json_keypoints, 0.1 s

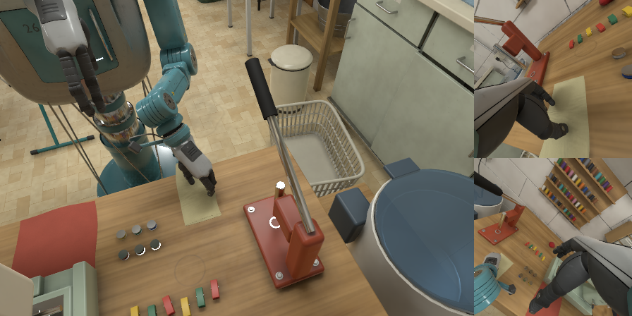R 458 89 344, 0 0 -100, 100 0 0, 96, tips 15 -12 123, 21 106 124, 4 106 125. L 492 215 15, 1 0 -100, -83 -56 -1, 29, tips 16 -16 124, 15 -77 125, 6 -44 75. Camera 919 192 646, -60 17 -78, 33 94 -4
{"right": {"points": [457.8, 88.6, 463.8, 399.6, 88.5, 343.9, 515.6, 88.7, 343.7], "thumb": [15.0, -12.0, 123.1], "index": [21.2, 105.6, 124.3], "middle": [4.0, 106.3, 125.3]}, "left": {"points": [490.6, 215.4, 135.0, 471.2, 201.5, 14.9, 512.1, 228.8, 15.2], "thumb": [15.6, -16.4, 124.1], "index": [14.8, -77.3, 124.9], "middle": [6.4, -43.8, 74.6]}}

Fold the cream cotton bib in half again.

{"right": {"points": [458.3, 88.7, 463.6, 400.1, 88.7, 343.8, 516.1, 88.8, 343.5]}, "left": {"points": [489.3, 215.4, 130.7, 467.5, 200.4, 10.6, 511.7, 230.1, 10.7], "thumb": [15.6, -12.6, 125.1], "index": [14.7, -78.2, 125.4], "middle": [6.4, -43.9, 74.7]}}
